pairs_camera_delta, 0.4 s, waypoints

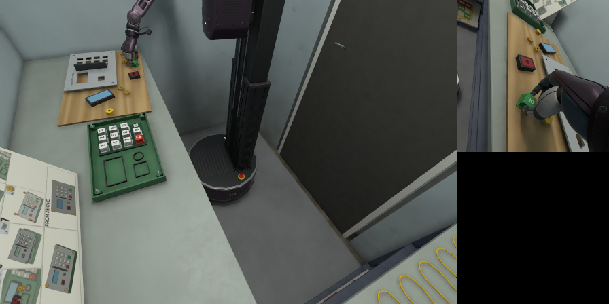R -495 -476 1158, -8 64 77, -28 72 -63, 11, tips 13 23 104, 13 57 105, 6 37 62, -8 34 55, -18 33 50. Base. Camera 1501, 7 -64 -77

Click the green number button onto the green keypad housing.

position x=+2 y=-13 z=-15 rotation rx=+0.0 ry=+0.2 rz=+0.5 grip=-11 thumb thumb_x=+1 thumb_y=+16 thumb_z=-4 index index_x=+2 index_y=-14 index_z=-4 middle middle_x=+0 middle_y=+0 middle_z=-4 ring ring_x=+0 ring_y=+0 ring_z=-3 little little_x=+1 little_y=+0 little_z=-3 | base forward=+0 left=+0 turn_left=+0.0
